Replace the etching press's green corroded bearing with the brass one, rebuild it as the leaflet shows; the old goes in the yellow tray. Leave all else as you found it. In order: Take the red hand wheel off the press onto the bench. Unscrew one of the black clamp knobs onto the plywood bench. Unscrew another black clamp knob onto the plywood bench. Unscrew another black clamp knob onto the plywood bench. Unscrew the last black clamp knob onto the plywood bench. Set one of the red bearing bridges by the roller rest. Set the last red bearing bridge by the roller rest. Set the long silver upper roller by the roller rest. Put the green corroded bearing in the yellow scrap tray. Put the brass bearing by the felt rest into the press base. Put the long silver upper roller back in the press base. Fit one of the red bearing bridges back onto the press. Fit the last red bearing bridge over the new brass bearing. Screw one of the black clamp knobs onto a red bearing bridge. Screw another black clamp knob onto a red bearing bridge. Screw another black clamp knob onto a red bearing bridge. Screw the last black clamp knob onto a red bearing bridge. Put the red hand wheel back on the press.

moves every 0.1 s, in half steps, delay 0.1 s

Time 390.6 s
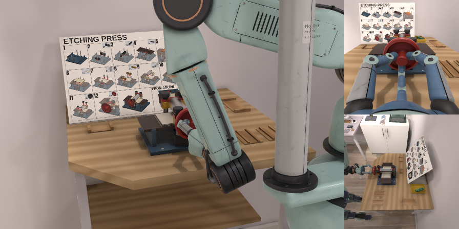C523 R506606475475501597584550521019t500482645i516510645m486508644e498522423

R497498508
R497498512
R497498512
R497498512
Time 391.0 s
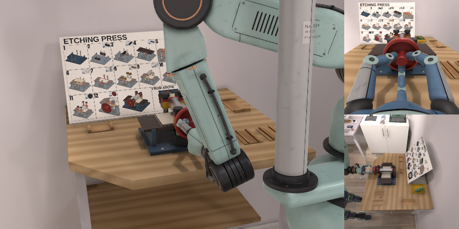C523 R506606477475501597584550521019t500482645i516510645m486508644e499522426

R496498511
R497500508
hold
hold
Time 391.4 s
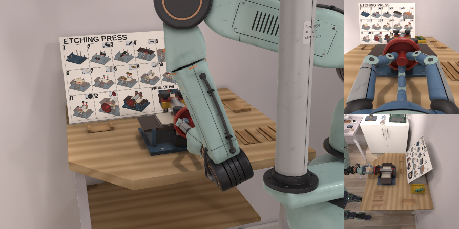C523 R506606477475501597584550521019t500483645i516510645m486509644e499522427

hold
R499498503
R499498498
R502498495
R503498492
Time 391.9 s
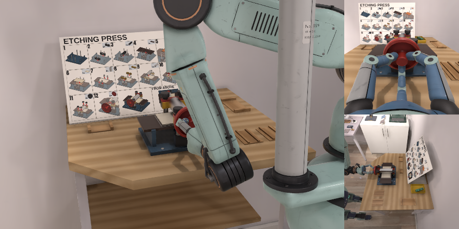C523 R506606477475501597584550521019t500483645i516510645m486509645e498522426

Ri474480479m526485481
hold
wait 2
R500498500
hold
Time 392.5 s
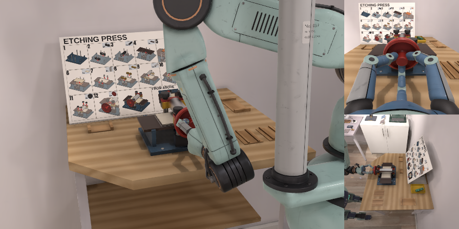C523 R506606476475501597584550521019t500483645i516510645m486509645e498522425

R500498500
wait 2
Rt500511494i486489491m514492492
Rt500501500i499500500m501500500
Rt500498500i502501500m498501500
Rt500496500i504501500m497502500
Rt500491500i508503500m493504500
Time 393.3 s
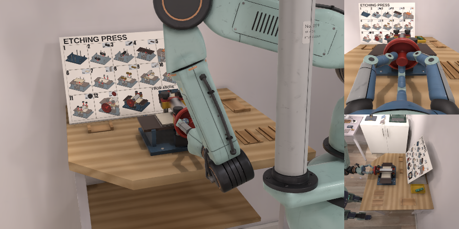C523 R506606476475501597584550521025t500480645i517512645m483511645e498522425

Rt500490501i509504501m491505501
Ri506503501m492504501
Rm496502501
hold
